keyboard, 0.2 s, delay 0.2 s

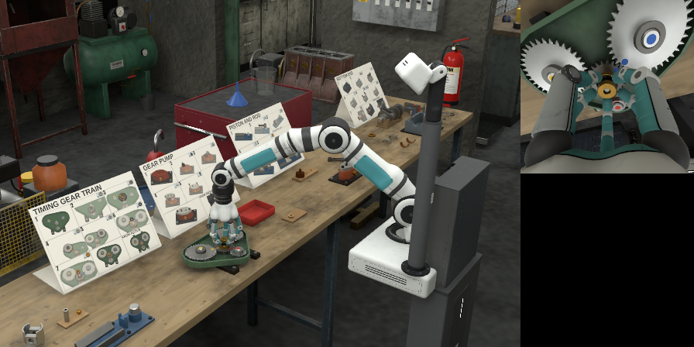R -123 1171 2041, 0 100 0, 93 0 -37, 37, tips 0 -27 146, 25 -8 146, 16 22 147, -15 22 147, -25 -8 147. Base. Camera 1247, 0 41 91, 100 0 0

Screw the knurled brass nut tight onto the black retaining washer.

> x11 thumb 0 6 0 index -6 1 1 middle -4 -5 0 ring 3 -6 0 little 6 2 0
